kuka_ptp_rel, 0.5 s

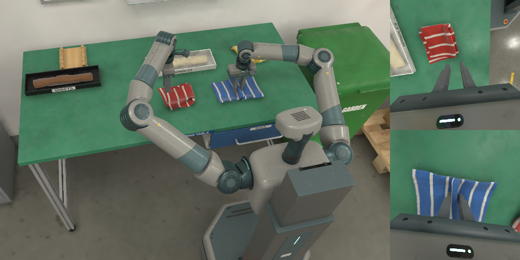R joints 113 12 -95 88 -68 91 -105, 583 20 877, 0 0 -100, 0 100 0, 22. L joints 145 49 -124 91 -57 100 -56, 549 387 1009, 0 0 -100, -100 0 0, 29. Torso joints 442. Base. Camera -573 588 2195, 58 -18 -80, -24 -97 5

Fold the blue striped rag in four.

R: PTP_REL {A1 -0.02, A2 -0.07, A3 0.13, A4 -0.26, A5 0.08, A6 0.29, A7 -0.15}
R: GRIP(5.0)
